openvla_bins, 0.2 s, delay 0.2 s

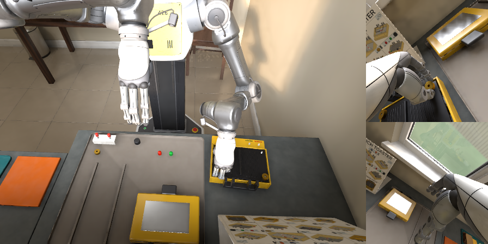R -94 -51 553, 0 64 77, -4 77 -64, 104, tips 9 -10 133, 25 112 135, 7 113 135, -11 113 131. L 133 182 839, 1 63 77, 7 -77 63, 16, tips 16 -34 134, 26 -66 135, 6 -65 135, -11 -47 60. Base. Camera 836, 0 -64 -77

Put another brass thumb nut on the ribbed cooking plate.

128 128 128 128 128 128 255 128 128 128 128 128 128 128 128 128 128 128 128 128 130 130 128 155 161 2 129 130 128 128 128 128 128 127 129 128 128 128 128 128 128
